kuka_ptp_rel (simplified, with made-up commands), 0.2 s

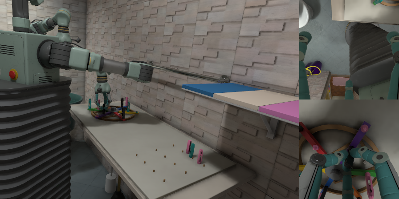R joints 78 52 -89 139 -143 121 143, 330 -242 916, 0 -13 -99, 13 98 -13, 8, tips 0 -10 145, 13 3 144, -12 2 144. L joints 107 20 -68 120 -110 132 -31, 325 55 1166, 0 0 -100, 0 -100 0, 142, tips 0 82 147, 71 -41 147, -71 -41 147. Torso joints 384. Base. Camera -641 -867 1279, 91 33 -25, 36 -93 10

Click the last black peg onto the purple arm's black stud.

R: PTP_REL {A1 0.41, A2 -0.20, A3 0.25, A4 0.39, A5 0.31, A6 0.52, A7 0.25}
R: GRIP(11.5)
R: SET_thumb({thumb_x 0.0, thumb_y -4.5, thumb_z 0.2})
R: SET_index({index_x 3.6, index_y 1.8, index_z 0.1})
R: SET_middle({middle_x -3.7, middle_y 1.5, middle_z 0.2})
L: PTP_REL {A1 -0.01, A2 0.06, A3 0.18, A4 0.26, A5 0.07, A6 0.03, A7 0.22}
